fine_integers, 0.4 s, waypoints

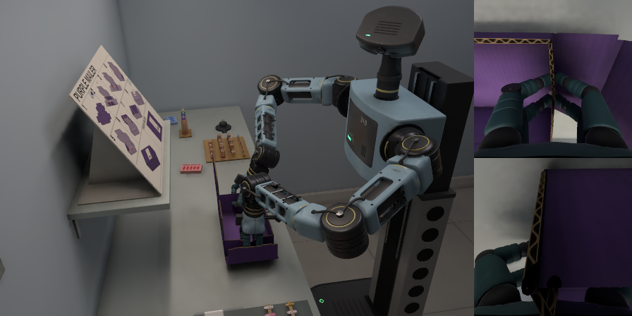R 484 -121 778, 50 0 -87, 1 100 0, 16, tips 19 -15 106, 19 18 108, -19 13 107, -19 -11 106. L 470 104 789, 10 -1 -99, 1 100 0, 0, tips 19 8 131, 19 -6 126, -19 -7 127, -19 7 127. Base. Camera 603 1024 1620, -10 -87 -49, -99 13 -4
48380,-12130,77793,88,26176,7,1624,1868,-1470,10632,1857,1774,10836,-1857,1299,10685,-1857,-1129,10559,46978,10387,78860,106,30389,-79,0,1866,840,13060,1857,-608,12606,-1857,-691,12675,-1857,723,12695,0,0,0

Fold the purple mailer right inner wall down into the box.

48289,-12155,77188,136,26164,543,264,1868,-1743,10740,1857,1360,10593,-1857,493,10136,-1857,-380,10207,47034,10533,78609,117,30403,-39,0,1850,438,12923,1857,301,12121,-1857,487,12088,-1857,-472,12098,0,5,1
